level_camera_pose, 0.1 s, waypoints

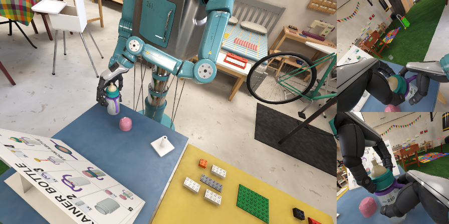R -168 544 556, 53 48 -70, -79 -4 -62, 51, tips 16 11 125, 22 76 125, 5 77 125. L -166 476 559, 0 100 0, 80 0 59, 54, tips 15 -12 124, 22 -80 125, 4 -81 126. Base. Camera 613, 13 71 70, 98 -19 0
R458636389553548430421496438051t500500500i500500500m500500500 L459619390500600500580500559054t500500500i500500500m500500500 B500500500

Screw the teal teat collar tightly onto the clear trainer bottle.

R458637390553548430421496438035t497537491i498477494m500485495 L458619390500600500586500551037t501481497i499511498m500507498
